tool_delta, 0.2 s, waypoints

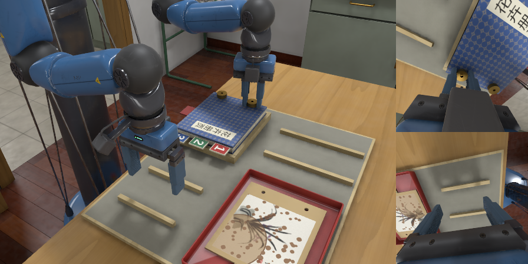R -98 466 490, 1 100 0, -85 1 53, 93. L 122 491 787, 0 100 0, -96 0 27, 25. Base. Camera 558, -2 60 80, 100 4 0

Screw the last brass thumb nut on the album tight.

R500500500500500500500 L500500500501499556494 B500500500
